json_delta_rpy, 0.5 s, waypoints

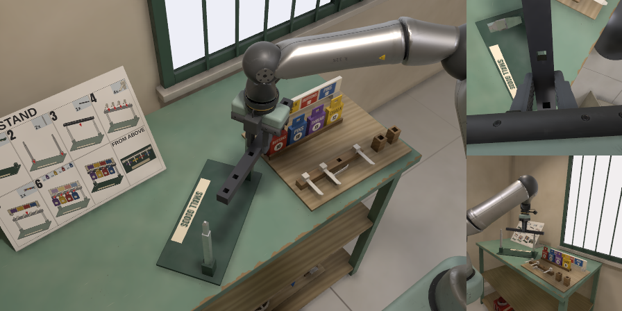R 535 163 236, 0 0 -100, -90 -44 0, 25. Camera 25 591 980, 53 -37 -76, -58 -82 0

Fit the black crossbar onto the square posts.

{"arm": {"position": {"x": -7.2, "y": 80.0, "z": 20.1}, "rotation": {"roll": -0.2, "pitch": 0.1, "yaw": 9.6}, "grip": 0.00}}
